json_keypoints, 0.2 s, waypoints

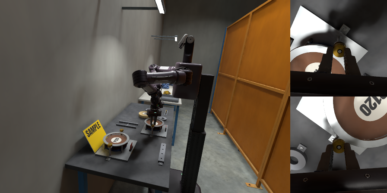R 263 -80 106, 1 0 -100, 73 68 0, 21. L 262 120 106, 0 0 -100, 87 49 0, 20. Base. Camera 134 1224 624, 18 -95 -25, -98 -20 7
{"right": {"points": [262.5, -79.9, 226.0, 248.3, -94.2, 106.0, 277.8, -66.4, 106.0]}, "left": {"points": [261.3, 120.2, 226.0, 279.0, 129.8, 106.0, 244.0, 110.3, 105.9]}, "base": [0.0, 0.0, 0.000]}

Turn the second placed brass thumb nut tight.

{"right": {"points": [262.1, -79.7, 220.5, 243.2, -84.7, 100.5, 281.7, -73.7, 100.6]}, "left": {"points": [263.1, 120.3, 220.6, 282.9, 121.1, 100.6, 243.1, 119.7, 100.6]}, "base": [0.0, -0.1, 0.000]}
